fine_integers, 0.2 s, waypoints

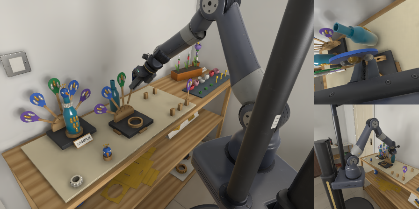R 572 292 180, 29 56 -77, 46 -79 -40, 9. Base. Camera -302 481 625, 80 -29 -52, -33 -94 2
57205,29178,17974,-24960,-5108,-5755,869,0,0,0

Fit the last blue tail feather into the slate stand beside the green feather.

57060,29409,17350,-24969,-5101,-5752,0,-2,-16,0
